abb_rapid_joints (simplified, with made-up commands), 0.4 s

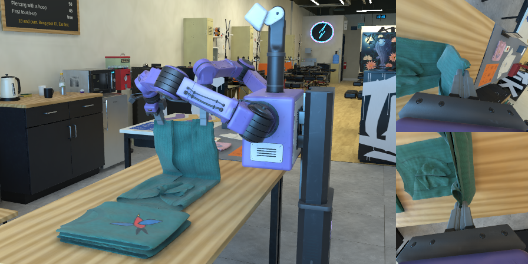R joints 126 41 83 123 87 108 47, 346 -87 1064, 0 0 -100, -3 -100 0, 4. L joints 118 15 69 77 -18 -66 -117, 536 -87 1060, -2 -59 -81, -2 -81 59, 4. Torso joints 711. Base. Camera -197 1571 1346, 32 -93 -18, -95 -33 0
T_ROB_R: MoveAbsJ [125.6,40.8,82.8,123.4,86.6,108.3,47.5], v10, fine, tool0;
T_ROB_R: g_MoveTo 4.3;
T_ROB_L: MoveAbsJ [117.9,15.2,68.5,77.3,-17.9,-66.0,-116.9], v10, fine, tool0;
T_ROB_L: g_MoveTo 4.0;
Set_torso [710.6];
Set_base [0.0,0.0,0.0];

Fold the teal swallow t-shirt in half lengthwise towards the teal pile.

T_ROB_R: MoveAbsJ [127.0,46.9,81.8,127.2,86.4,110.1,49.3], v80, fine, tool0;
T_ROB_R: g_MoveTo 4.0;
T_ROB_L: MoveAbsJ [115.7,8.1,70.7,70.9,-16.1,-68.3,-118.8], v80, fine, tool0;
T_ROB_L: g_MoveTo 3.9;
Set_base [0.0,0.0,3.4];
